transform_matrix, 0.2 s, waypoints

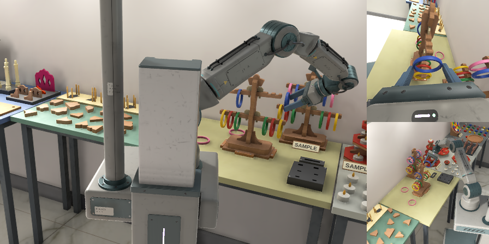R 466 -399 231, 39 72 -58, 92 -29 26, 75. Base. Camera -1018 -86 692, 93 6 -36, 8 -100 4
matrix: -0.014 0.921 0.390 0.466 0.631 -0.294 0.718 -0.399 0.775 0.256 -0.577 0.231; gripper: 0.075
base: 0.000 0.000 0.000

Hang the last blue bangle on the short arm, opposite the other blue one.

matrix: -0.013 0.919 0.393 0.470 0.622 -0.300 0.723 -0.396 0.783 0.254 -0.568 0.231; gripper: 0.071
